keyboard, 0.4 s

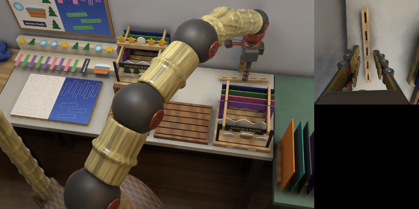R 279 1119 960, 1 100 6, -10 6 -99, 30. Base. Camera 1172, -5 81 59, 100 6 0

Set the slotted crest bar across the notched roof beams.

> d1 f19 w1
